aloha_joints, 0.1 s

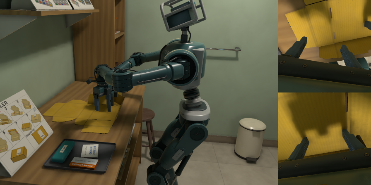R joints 74 21 -95 87 74 -78 66, 466 -60 15, 2 0 -100, 4 -100 0, 90. L joints 85 40 -92 102 85 -84 38, 459 154 114, 2 -2 -100, -40 -92 1, 90. Torso joints 394. Base. Camera 111 1383 649, 11 -94 -34, -99 -12 2
[1.480, 0.702, -1.606, 1.780, 1.477, -1.462, 0.669, 0.82, 1.294, 0.373, -1.663, 1.519, 1.299, -1.362, 1.149, 0.81, 0.394, 0.000, 0.000, 0.000]

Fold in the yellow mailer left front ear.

[1.486, 0.836, -1.629, 1.977, 1.462, -1.472, 0.941, 0.82, 1.276, 0.361, -1.680, 1.496, 1.280, -1.344, 1.147, 0.82, 0.394, 0.000, 0.000, 0.000]
